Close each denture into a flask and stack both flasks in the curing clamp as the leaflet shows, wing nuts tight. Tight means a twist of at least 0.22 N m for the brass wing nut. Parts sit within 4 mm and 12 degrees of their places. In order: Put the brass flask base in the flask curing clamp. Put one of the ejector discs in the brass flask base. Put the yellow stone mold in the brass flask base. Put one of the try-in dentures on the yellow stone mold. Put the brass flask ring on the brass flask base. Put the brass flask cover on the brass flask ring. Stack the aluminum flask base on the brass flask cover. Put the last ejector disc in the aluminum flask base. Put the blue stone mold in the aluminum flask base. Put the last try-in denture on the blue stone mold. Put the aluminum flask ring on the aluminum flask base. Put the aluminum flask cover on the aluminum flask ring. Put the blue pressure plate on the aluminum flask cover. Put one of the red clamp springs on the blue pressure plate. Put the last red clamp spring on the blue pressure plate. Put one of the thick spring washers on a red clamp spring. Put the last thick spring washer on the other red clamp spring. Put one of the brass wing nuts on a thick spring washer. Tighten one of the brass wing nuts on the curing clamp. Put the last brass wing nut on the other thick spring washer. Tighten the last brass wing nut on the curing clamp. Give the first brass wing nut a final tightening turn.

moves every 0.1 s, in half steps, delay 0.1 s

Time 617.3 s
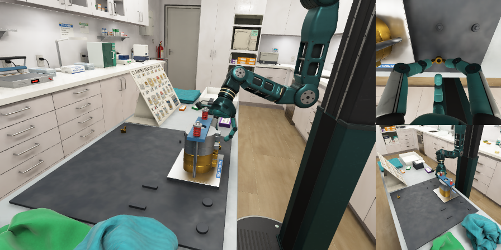C523 R533588433500600500567500574034t500475652i522513653m478513653e610544443

hold
R500508500
R500520500
R500530500
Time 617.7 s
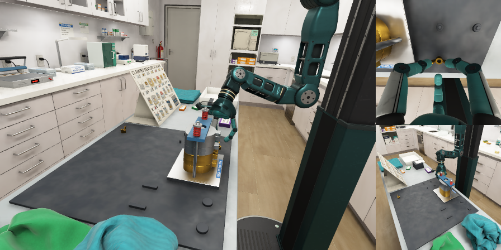C523 R533589433500600500567500574034t500475652i522513653m478513653e610544443

R500534500
R500532500
R502526499t500503500i497498500m503498500
R500518500t500505500i495497500m505497500
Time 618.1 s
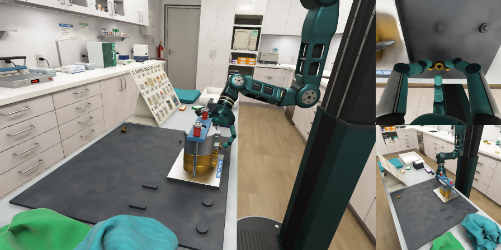C523 R533596433500600499567500574034t500475652i522513653m478513653e611543443

R500512500t500505500
Rt500505500i495497500m505497500
Rt500505500i495497500m505497500
Rt500505500i495497500m505497500
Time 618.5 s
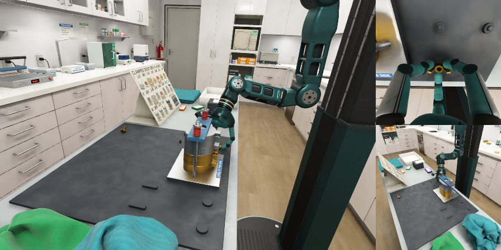C523 R533597433500600500567500574022t500481652i518510653m483510653e611543443

Rt500505500i494497499m505497499
Rt500500499i493496499m501499499
Rt500499500
Rt500502499i497498498m504498498
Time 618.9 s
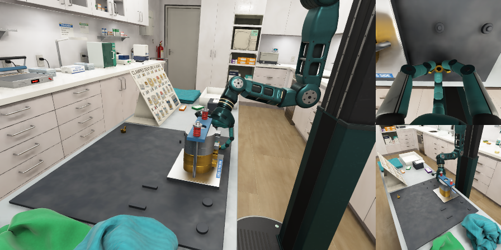C523 R533597433500600500567500574018t500484653i515509654m484509653e611543443

Rt500515494i482490489m519489490
Rt500526486i469482476m532482477
Rt500531479i462478465m539477465
R502500499t500529480i462478466
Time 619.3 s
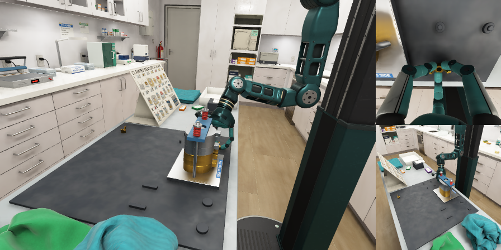C523 R533598433500600500567500574012t500488652i514508652m486508652e611543443

R502488499501496502500m538478467
R503472495501490502500t500527482i462478467m537479467
R505448483501484502500
R507430469502480503500
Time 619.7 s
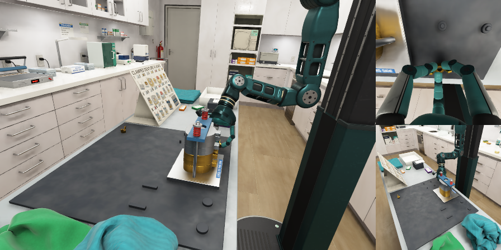C523 R534594432499600500564500577011t500489651i514508652m487507652e611543443

R507418457501480502500
R504414446500482500500
R496414440499486498500i462479467m538480467
R489416437499490496500i462479467m538480467
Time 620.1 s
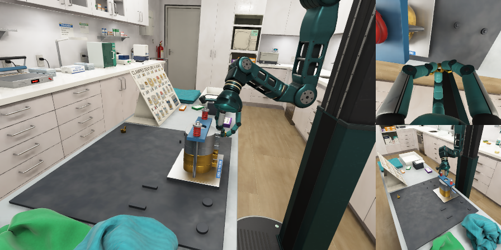C523 R535577422497600501553501585011t500489651i514508652m487507652e608544444

R481420436499492496500i462479467m538480467
R474426434498494497500i462479467m538480467
R467432432499496498500i462479467m538480467
R461440431499496498500i462479467m538480467
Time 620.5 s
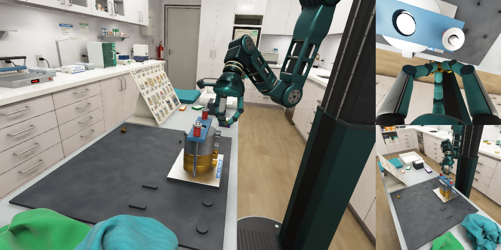C523 R531560409499600500548500588011t500489651i514508652m487507652e592543440

R453446427i462479467m538481467
R448450427500498500500i462479467m539481467
R443456428i462479467m539481467
R443462430498496501500i462479467m539481467
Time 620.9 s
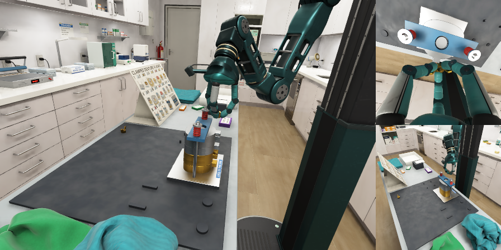C523 R521549394500600501546499589011t500489651i514508652m487507652e575538430

R452472439498496501500i461480467m539481467
R462482451498496501500i461480467m539481466
R473494468500496500500i461480467m539481466
R482502481500496500500i461480467m539482466
